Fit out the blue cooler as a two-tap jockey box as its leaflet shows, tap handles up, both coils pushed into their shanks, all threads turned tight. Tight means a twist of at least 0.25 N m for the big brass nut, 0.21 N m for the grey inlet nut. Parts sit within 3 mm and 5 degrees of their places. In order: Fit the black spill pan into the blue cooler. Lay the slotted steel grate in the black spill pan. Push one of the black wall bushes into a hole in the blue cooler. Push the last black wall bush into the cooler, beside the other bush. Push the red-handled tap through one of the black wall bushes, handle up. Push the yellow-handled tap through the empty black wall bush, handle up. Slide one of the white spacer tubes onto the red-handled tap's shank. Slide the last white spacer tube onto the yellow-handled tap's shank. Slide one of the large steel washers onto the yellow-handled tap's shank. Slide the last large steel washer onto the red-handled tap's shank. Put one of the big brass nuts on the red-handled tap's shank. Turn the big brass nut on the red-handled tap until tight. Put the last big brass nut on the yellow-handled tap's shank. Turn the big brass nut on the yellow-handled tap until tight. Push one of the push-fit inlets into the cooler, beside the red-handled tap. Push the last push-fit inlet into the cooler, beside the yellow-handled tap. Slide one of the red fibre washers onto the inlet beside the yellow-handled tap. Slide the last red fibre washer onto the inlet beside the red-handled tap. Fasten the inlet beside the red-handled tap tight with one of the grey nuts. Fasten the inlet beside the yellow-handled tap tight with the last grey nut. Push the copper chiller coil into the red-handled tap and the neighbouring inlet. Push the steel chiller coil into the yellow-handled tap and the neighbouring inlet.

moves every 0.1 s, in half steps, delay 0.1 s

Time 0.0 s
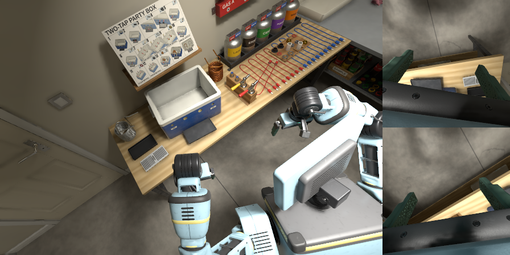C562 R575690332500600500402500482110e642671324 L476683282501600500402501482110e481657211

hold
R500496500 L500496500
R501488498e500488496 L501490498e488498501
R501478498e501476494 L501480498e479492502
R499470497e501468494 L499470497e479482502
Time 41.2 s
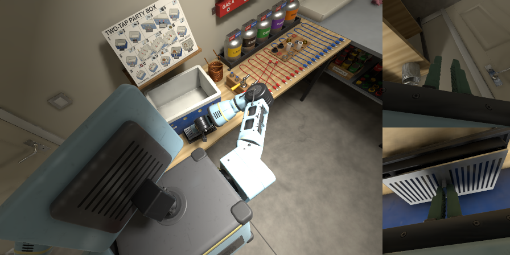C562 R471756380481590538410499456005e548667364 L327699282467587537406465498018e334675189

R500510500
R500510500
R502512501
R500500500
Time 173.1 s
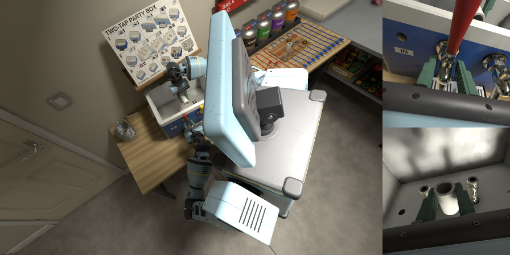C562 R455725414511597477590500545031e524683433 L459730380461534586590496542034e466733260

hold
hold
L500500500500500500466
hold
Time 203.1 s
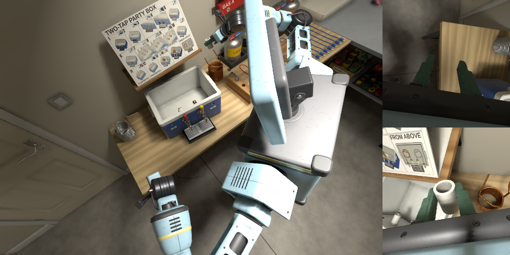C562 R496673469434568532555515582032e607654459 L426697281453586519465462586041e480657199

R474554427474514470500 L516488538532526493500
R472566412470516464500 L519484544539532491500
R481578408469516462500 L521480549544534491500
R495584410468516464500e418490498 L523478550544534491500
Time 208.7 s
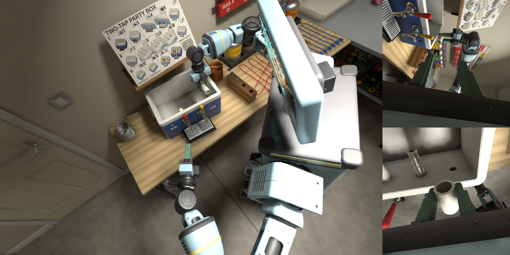C562 R488706415513596477587500550032e552652456 L469673313501522598506403522044e507659194

hold
hold
L514500469
L529500436
L536500422e588542461
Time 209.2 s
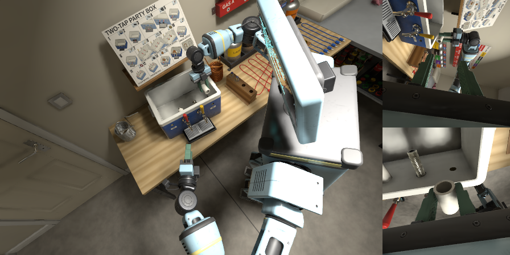C562 R488706416513596477587500550032e552652456 L471673309501522598506403522044e514662190

Re500504500 L535500428e581552471
L521502459
L506498487
hold
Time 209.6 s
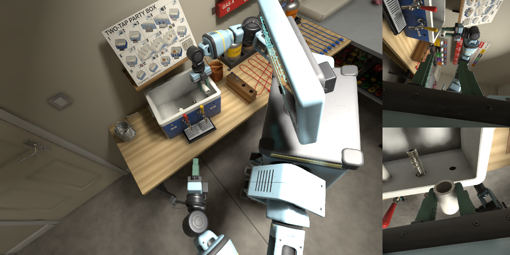C562 R488706415513597477587500550032e552652456 L477674297501521598506402521044e526669186

hold
hold
hold
L501498498
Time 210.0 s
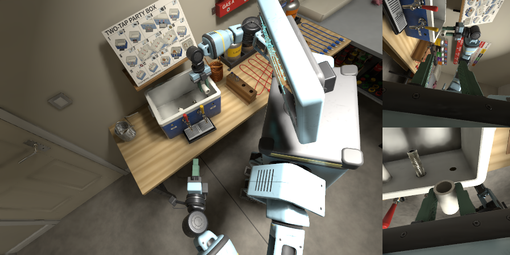C562 R488706415513597477587500550032e552653456 L477674297501521598506402521044e525669186

hold
L500498500
hold
hold
hold
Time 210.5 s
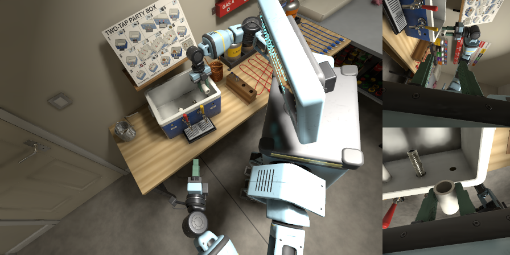C562 R488706415513596477587500550032e552653456 L477673297501521598506402521044e526669186

hold
Le498512504
Le498522504
L499500497e501528503
Le500530504
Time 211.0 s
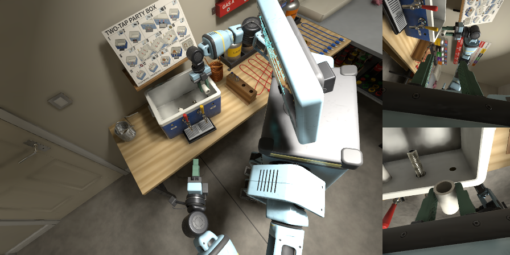C562 R488706415513597477587500550032e552653457 L477673297501521598506402521044e525673186

L499500497498498499500e499532506
Le499534506
Le498538508
Le494542513
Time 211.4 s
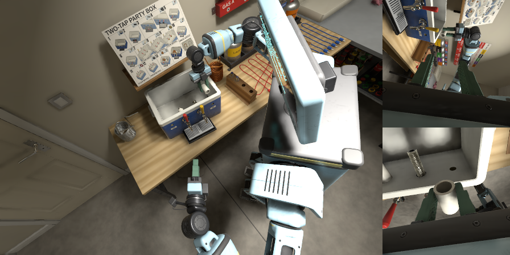C562 R488706415513596477587500550032e552653456 L477673297501522598505403522044e525680188

L501500498e496546514
Le497554516
L499500497e494556522
Le492558527
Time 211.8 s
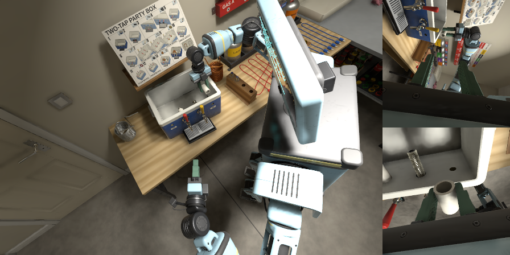C562 R488706415513597477587500550032e552653457 L477673297501522598506403522044e524692192

Le490562531
L500502500e487564538
Le486566544
Le485562548
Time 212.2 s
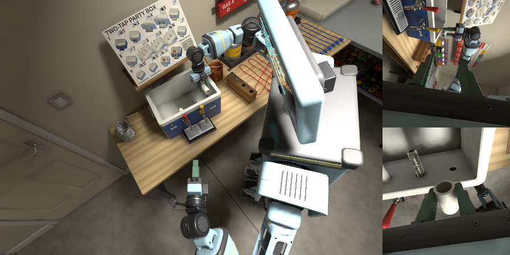C562 R488706415513597477587500550032e552653456 L477673297501522598506403521044e522705200

Le482562553
L498502499e481560560
Le479558565
Le477552571
